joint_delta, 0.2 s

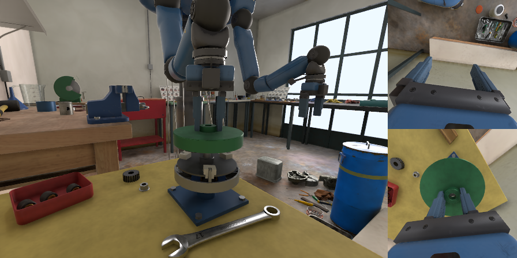R joints 12 28 82 0 -110 16, 582 -319 177, 0 0 -100, 47 88 0, 37. L joints 3 12 104 0 -115 -3, 494 238 162, 0 0 -100, 0 100 0, 94. Torso joints 834. Base. Camera 906 -532 248, -86 47 -20, 48 88 1

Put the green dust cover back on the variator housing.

R499499494499506501490 L501500500500500499500 B500500500
